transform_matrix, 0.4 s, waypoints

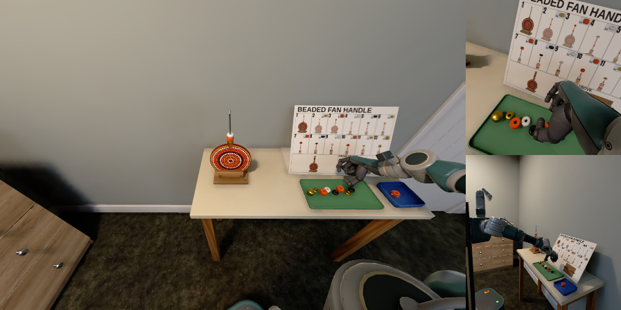R 313 -591 73, 19 38 -90, 90 -44 0, 21, tips 16 21 107, 17 72 107, 7 43 74, -10 40 66, -21 39 60. Base. Head -25 42. Camera 126 -41 555, 67 -31 -67, -42 -91 0
matrix: 0.403 0.896 0.188 0.313 0.810 -0.445 0.382 -0.591 0.426 -0.002 -0.905 0.073; gripper: 0.021; thumb: 0.016 0.021 0.107; index: 0.017 0.072 0.107; middle: 0.007 0.043 0.074; ring: -0.010 0.040 0.066; little: -0.021 0.039 0.060
base: 0.000 0.000 0.000
head: -0.437 0.732

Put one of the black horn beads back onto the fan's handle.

matrix: 0.401 0.900 0.174 0.276 0.816 -0.437 0.378 -0.641 0.416 -0.010 -0.909 0.031; gripper: 0.022; thumb: 0.017 0.021 0.107; middle: 0.007 0.044 0.073; little: -0.021 0.039 0.059
head: -0.435 0.733
